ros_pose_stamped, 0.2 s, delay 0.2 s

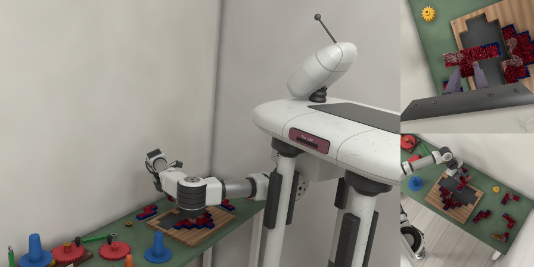R 678 233 80, 13 -41 -90, -95 -30 0, 29. Base. Camera -638 884 814, 83 -48 -29, -49 -87 6
pose: {position: {x: 0.6777, y: 0.2331, z: 0.0799}, orientation: {x: 0.788, y: -0.575, z: 0.178, w: 0.131}}
gripper: {position: 0.0294}
base: {forward: 0.0000, left: 0.0000, turn_left: 0.000}

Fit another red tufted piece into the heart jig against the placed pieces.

pose: {position: {x: 0.6556, y: 0.2454, z: 0.0789}, orientation: {x: 0.592, y: -0.775, z: 0.132, w: 0.177}}
gripper: {position: 0.0244}
base: {forward: -0.0002, left: 0.0001, turn_left: 0.000}
